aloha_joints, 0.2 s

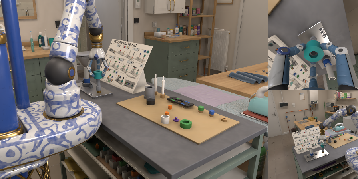R joints -35 26 13 101 -7 53 -69, 384 328 124, 0 0 -100, -50 86 0, 44, tips 0 -29 146, 27 15 146, -25 15 146. Torso joints 585. Base. Camera -250 -947 503, 54 78 -32, 82 -57 0
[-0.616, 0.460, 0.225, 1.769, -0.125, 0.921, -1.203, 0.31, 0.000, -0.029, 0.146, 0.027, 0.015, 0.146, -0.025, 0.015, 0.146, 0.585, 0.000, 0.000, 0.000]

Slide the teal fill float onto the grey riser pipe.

[-0.620, 0.495, 0.220, 1.796, -0.137, 0.859, -1.193, 0.20, 0.000, -0.017, 0.141, 0.010, 0.006, 0.139, -0.009, 0.006, 0.140, 0.585, 0.000, 0.000, 0.000]
